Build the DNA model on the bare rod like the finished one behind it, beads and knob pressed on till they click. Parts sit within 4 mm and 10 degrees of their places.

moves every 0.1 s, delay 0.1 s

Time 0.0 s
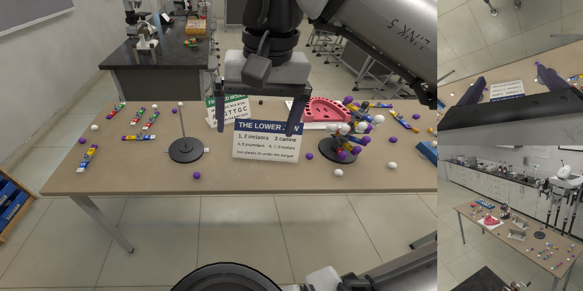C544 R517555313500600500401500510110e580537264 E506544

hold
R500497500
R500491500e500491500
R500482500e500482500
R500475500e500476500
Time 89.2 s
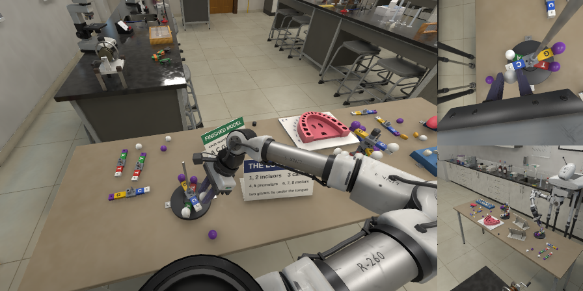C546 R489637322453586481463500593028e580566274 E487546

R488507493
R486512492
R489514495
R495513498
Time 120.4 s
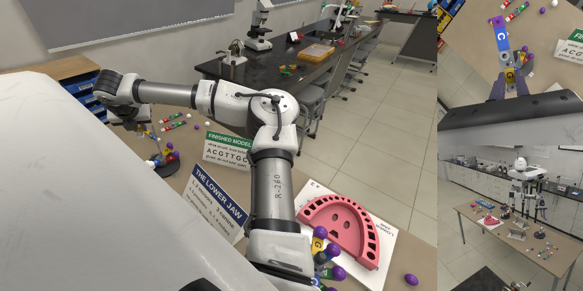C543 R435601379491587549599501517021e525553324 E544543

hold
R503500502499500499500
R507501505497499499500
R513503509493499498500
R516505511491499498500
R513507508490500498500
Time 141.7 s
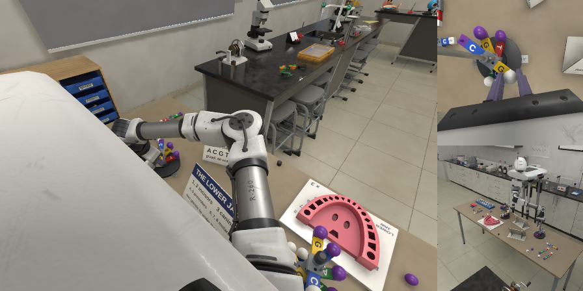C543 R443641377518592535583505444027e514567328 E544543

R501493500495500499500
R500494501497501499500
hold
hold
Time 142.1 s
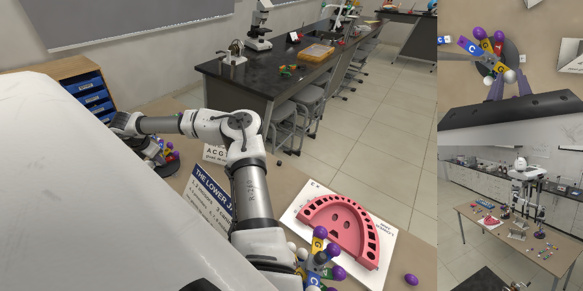C543 R443639377519594529582501443027e513567328 E544543

hold
hold
R500500500
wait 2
R500503500
R500505500500500500510
hold
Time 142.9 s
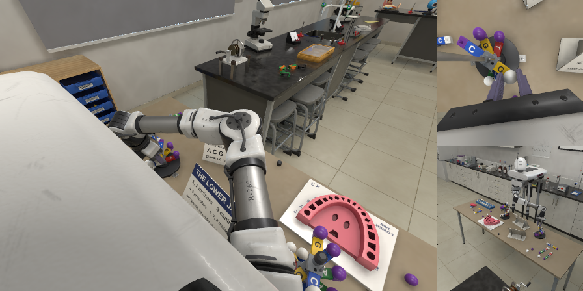C543 R443639377519594529582501443027e513567328 E544543

hold
hold
hold
hold
R499496498
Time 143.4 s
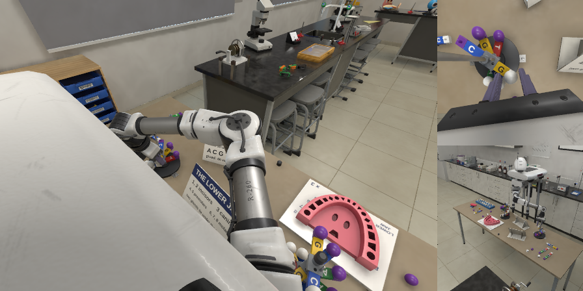C543 R443640377519594529582500443037e513568328 E544543

R498490497500500500510
R498482495
R500477496500501500500
R509477501500502499500
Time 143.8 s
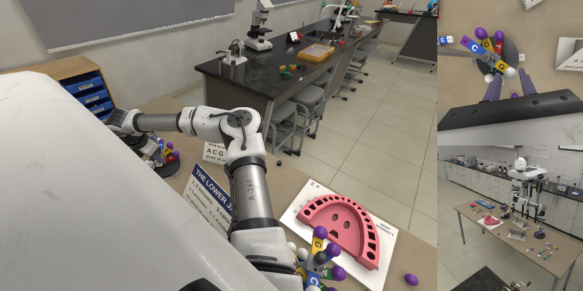C543 R443635376519594529582501443042e513565327 E544543

R520480507500504499500
R536487511501505499500
R548492513501505500500
R555497511501505500500
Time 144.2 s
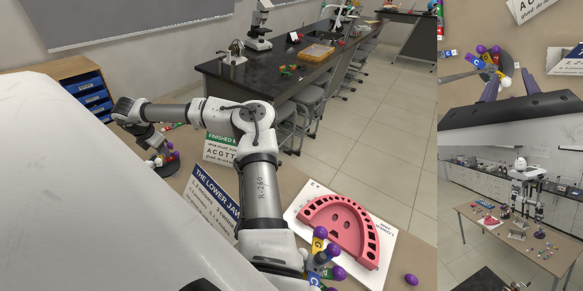C543 R453627379522593528579500438047e519561326 E544543

R558500507501505499500
R559502501501505499500
R559503496501505499500
R558503492500505499500
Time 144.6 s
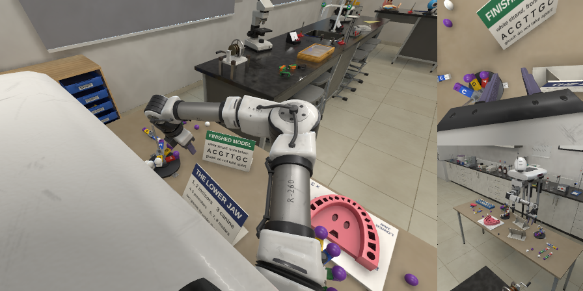C543 R477628380524593528574501433047e537558322 E544543

R558504488500505499500
R557504485500505499500
R556504482501505499500
R555503480501504499500
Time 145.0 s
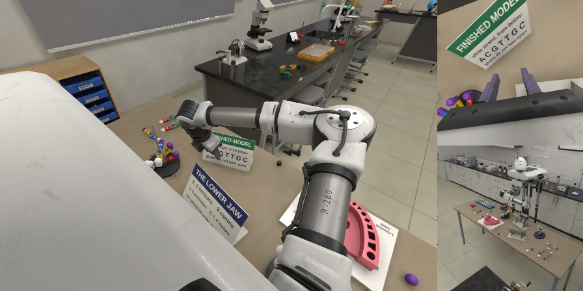C543 R501629375527592527569500428047e556556314 E544543

R555503478501504499500
R554504476500505499500
R554504475500505499500
R553504474500504499500
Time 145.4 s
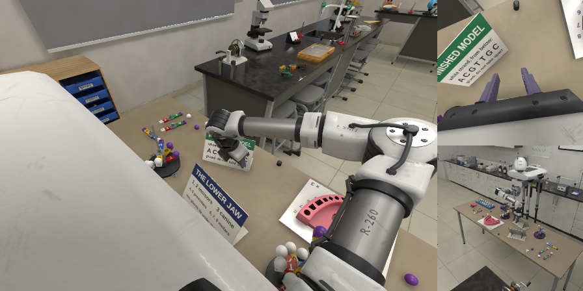C543 R523631365530592526565500424047e573553300 E544543

R552503473501504499500
R551504472501505499500
R551504471500505499500
R551504470500504499500
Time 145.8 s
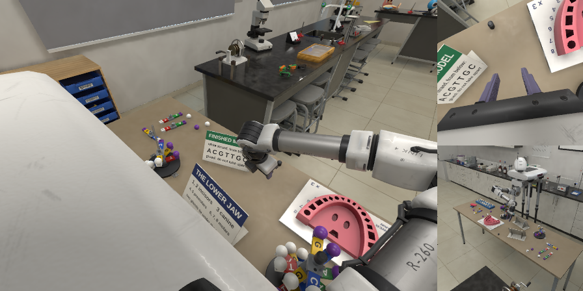C543 R545632353533591525560501420047e586551283 E544543

R551504469500504499500
R550504468500504499500
R550504468501504499500
R549504467501505499500e515509443
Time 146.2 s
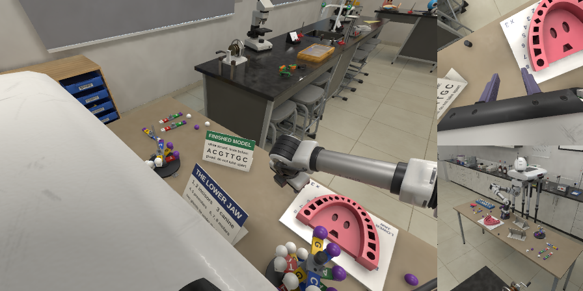C543 R565634340535591524555500417047e595550262 E544543

R549504466500505499500e513517443
R548504466500504499500e507513445
R548504466501504499500
R547503465501504499500
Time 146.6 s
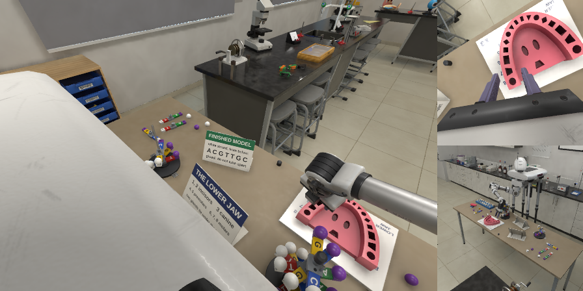C543 R585636325537590522550500414047e599554239 E544543

R546504464500504499500
R546504463500504499500
R546504463500505499500
R546503462501505499500e486496459
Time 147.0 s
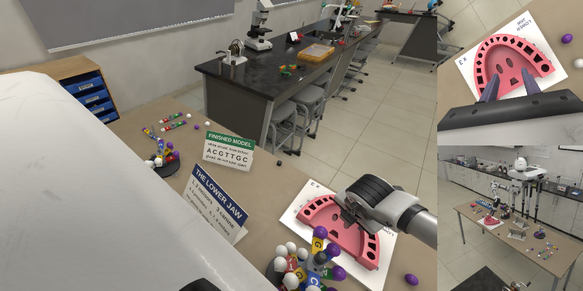C543 R604637310540590520545500411047e597555218 E544543

R545504462501504499500e485496463
R545504461500504499500e486500465
R545504461500504499500e486502467
R544504461500504499500e486502471
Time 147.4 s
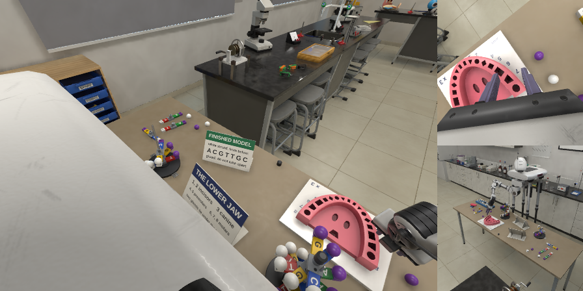C543 R622639293542589518540500408047e591554202 E544543

R544504460500504499500e486502474
R543504460501505499500e488504479
R543505460501505499500
R543505459500504499500
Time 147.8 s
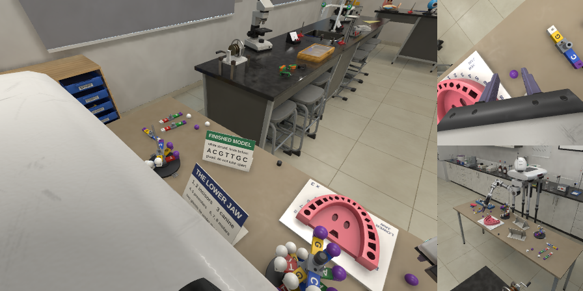C543 R640640276544588516534501406047e586555191 E544543

R543505459500504499500
R542505459500504499500
R542505459500504499500
R542506459500504498500
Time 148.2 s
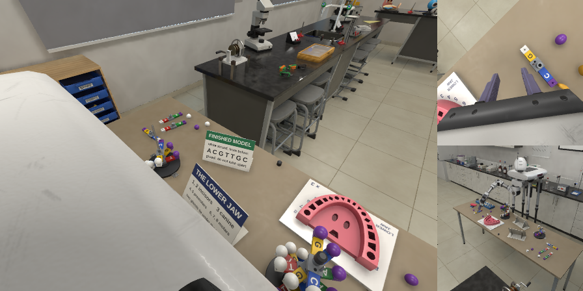C543 R658642259546588514529500404047e582558184 E544543

R541506458501505498500
R540507458501505499500
R539508460500504499500
R534509466500504499500
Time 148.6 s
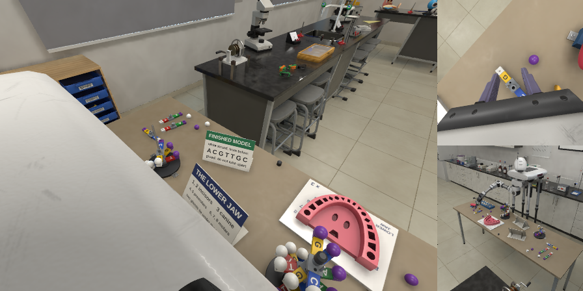C543 R674645242548587512522501403047e581564182 E544543

R527509473500503499500
R518508483500502499500
R511507490
R505504496
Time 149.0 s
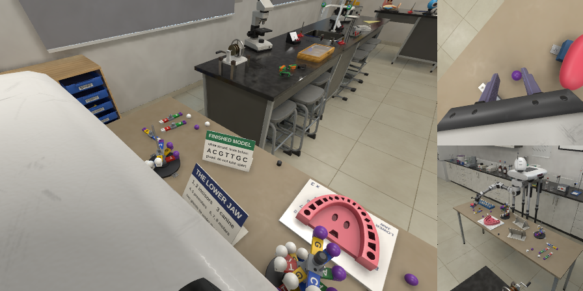C543 R684649232549587510519500402047e583570182 E544543

R501502498500501500500
R500500500
hold
hold
R500502498
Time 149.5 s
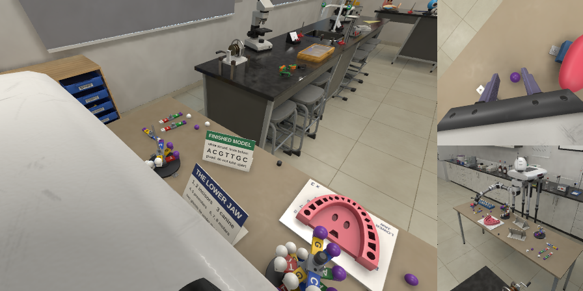C543 R685649231549587509518500402047e583571182 E544543

R499506497
R499513495
R499518495
R500520496
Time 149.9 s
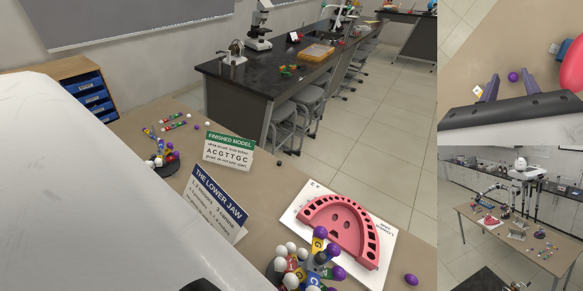C543 R685653229549587509518500402047e583572182 E544543

R499520499
R499516500
R500510500
R501504500
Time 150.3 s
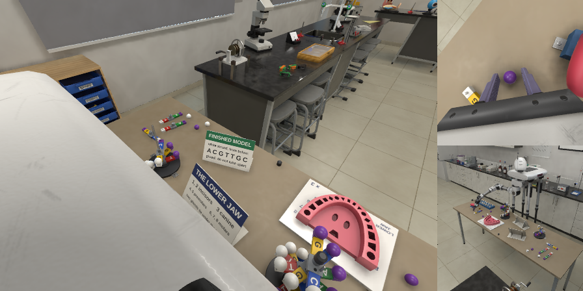C543 R684660229549587509518500402047e583576182 E544543

hold
R500500500
R500500500500500500460
R500500500500500500460
R500500500500500500460
R500500500500500500460
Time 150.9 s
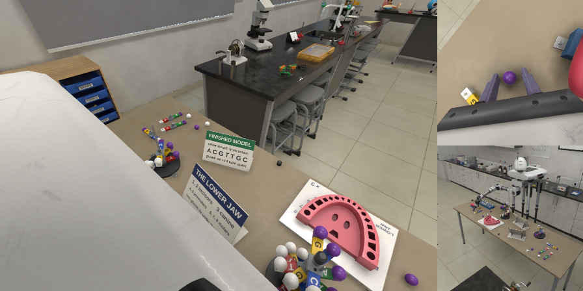C543 R685661229549587509518500402044e584577183 E544543

R500500500500500500470
hold
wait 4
R500495500500500500508
R499489500e500490500
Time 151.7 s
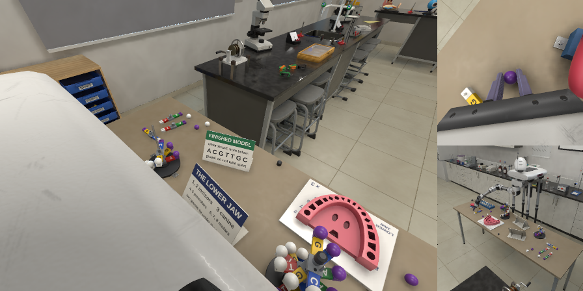C543 R685661229549587509518500402027e584577183 E544543

R497480502
R492472505
R483465510500500500508
R473462515
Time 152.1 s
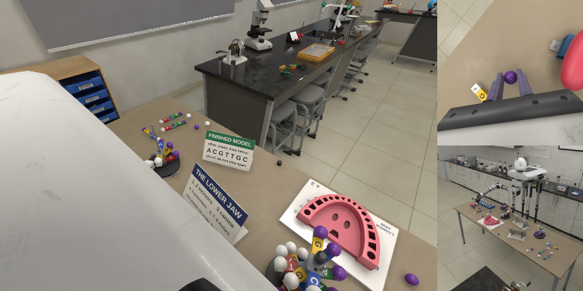C543 R682651230549586509518500402028e582571182 E544543

R466463520
R463465522
R461467523
R459468525
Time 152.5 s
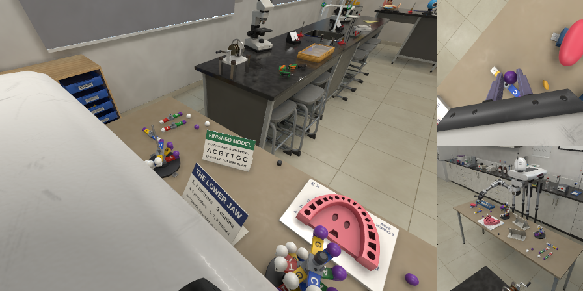C543 R668636238550586509518500402028e577558178 E544543

R458470525e487486492
R458471525e489493492
R459471524e491501491
R459470524e493500494
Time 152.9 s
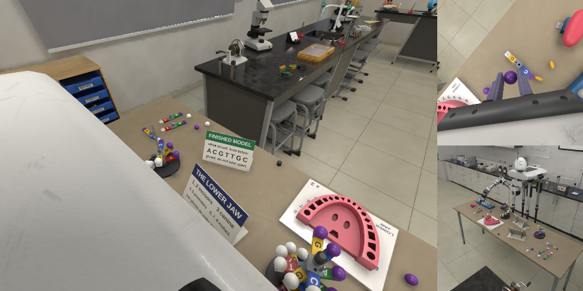C543 R652624249549586509518500402028e571551175 E544543

R459471524e496504495
R461472523499500500500e498498499
R466477521
R472482518e502497502
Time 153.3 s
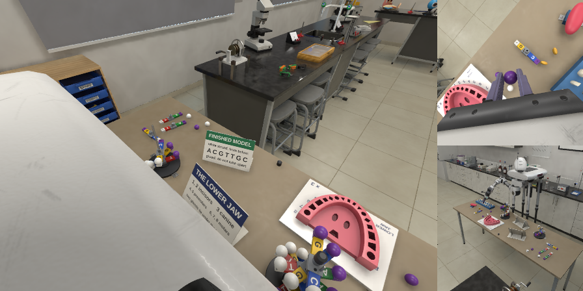C543 R635612259550586509518500402028e569550173 E544543

R481488512e504506500
R489493507e504509499
R495497503e503507500
Re501503499
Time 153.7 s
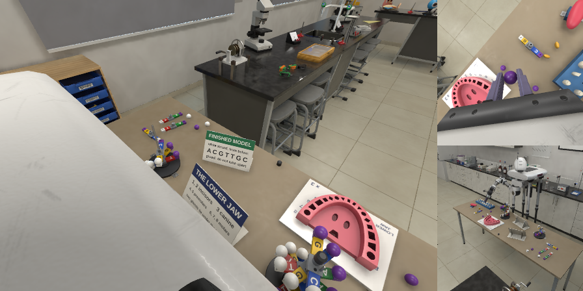C543 R628608263549586509518500402028e570551174 E544543

hold
hold
hold
B500502500
B500506500
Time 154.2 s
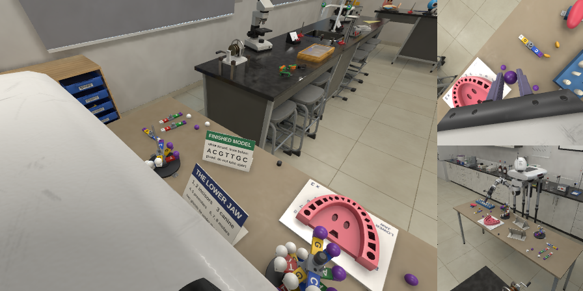C543 R628608263549587509518500402028e570552174 E544543

B500512500
B500517500
B501521500
B501525500
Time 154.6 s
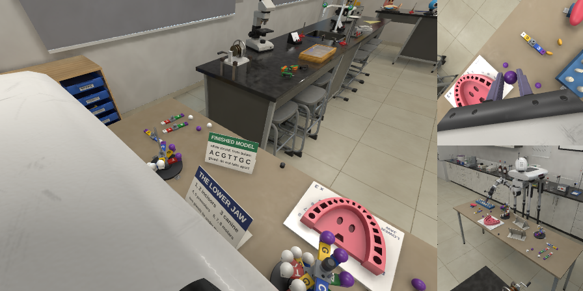C543 R628608263549587509518500402028e571552173 E544543

B501529500
B500533500
B501536500
B501539500
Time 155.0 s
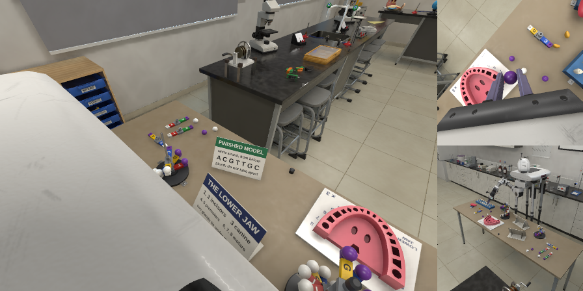C543 R628608263549587509518500402028e572552173 E544543

B501541499
B501543499
B501545500
B501546500
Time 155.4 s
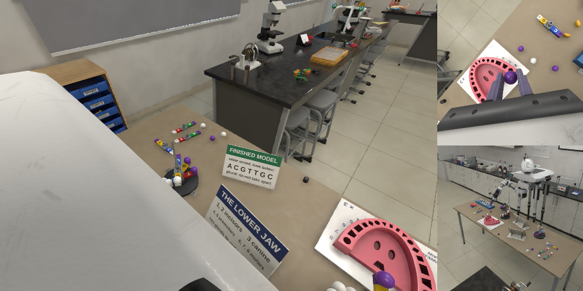C543 R628608263549587509518500402028e572552172 E544543

B501546500
B501546500
B500545500
B500544500
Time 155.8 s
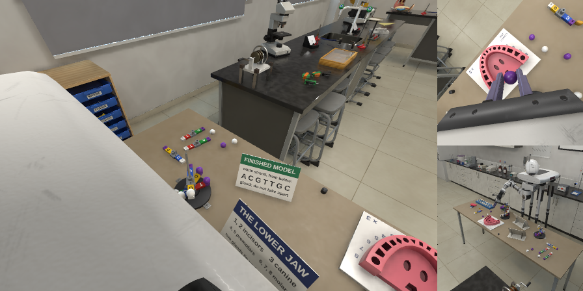C543 R628608263549587509518500402028e572552172 E544543

B501542500
B501540500
B501537499
B501534499
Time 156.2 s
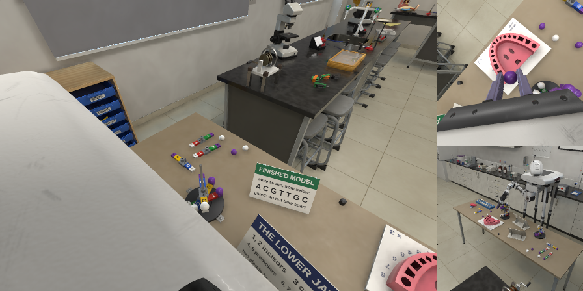C543 R628608263549587509518500402028e572552172 E544543

B501531500
B500527500
B500523500
B500519500
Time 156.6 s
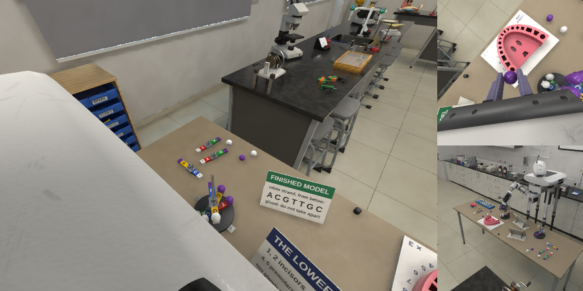C543 R628608263549586509518500402028e571552173 E544543

B501514500
B501509500
hold
hold
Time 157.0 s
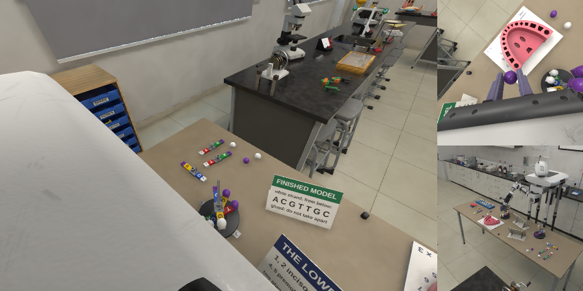C543 R628608263549586509518500402028e571552173 E544543

hold
hold
hold
R499499505
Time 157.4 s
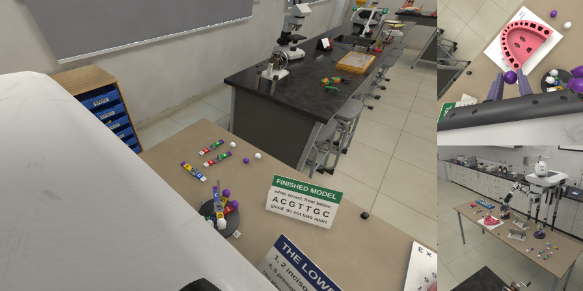C543 R628608263549587509518500402028e570552174 E544543

R498498510
R494497519
R488496527
R479495536
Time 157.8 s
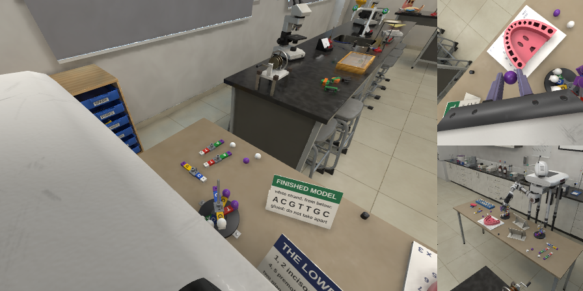C543 R626607269549587509518500402028e573551177 E544543

R471495540
R464496541e527504534
R460497539e527506536
R458498538e524499540
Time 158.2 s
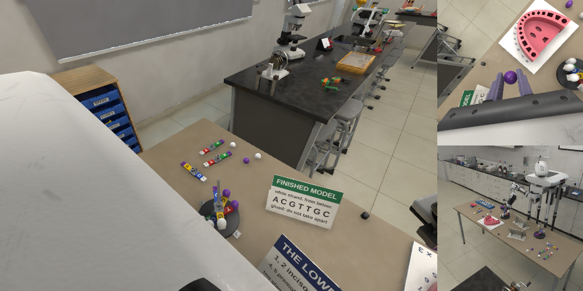C543 R614605285550586509518500402028e582548189 E544543

R456498536e520492543
R454499534e523505547
R453500532e521505550
R453500531e515497554
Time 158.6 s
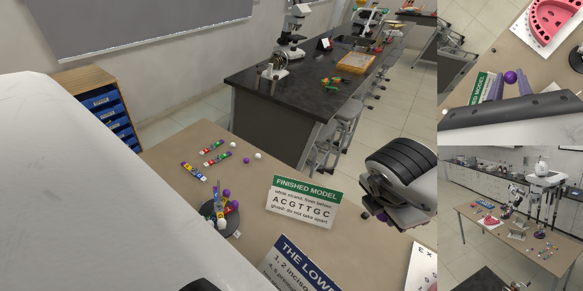C543 R596604300550586509518500402028e592548207 E544543

R452500531
R452501530
R452501529500499501500
R451502528
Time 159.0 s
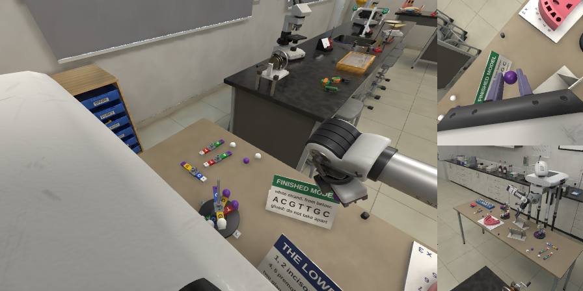C543 R576605313550586509518500402028e596545230 E544543

R450502528
R450503528
R450504527e483496563
R450505525e478499562
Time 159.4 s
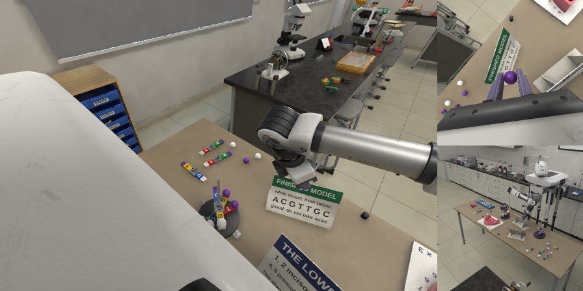C543 R556606325549587510518500402028e593541256 E544543

R450506525e474501560
R449507524
R448508522
R448511520500500500500
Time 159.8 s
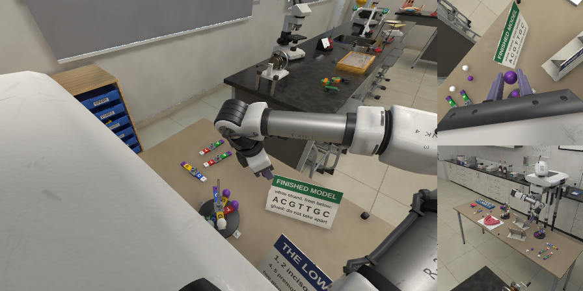C543 R535608336549587510518501402028e582541281 E544543

R448514518
R449517515
R449521512
R452526507e460512535
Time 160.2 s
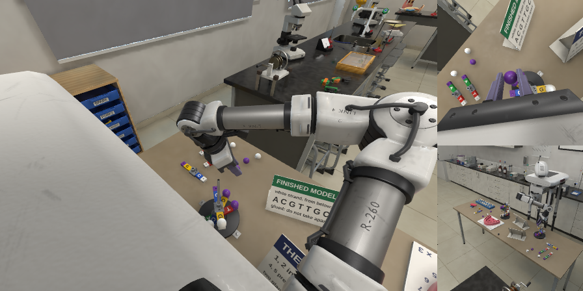C543 R514615343550586509518500402028e567543301 E544543

R456529502e462513530
R465529498
R475527496
R486520496
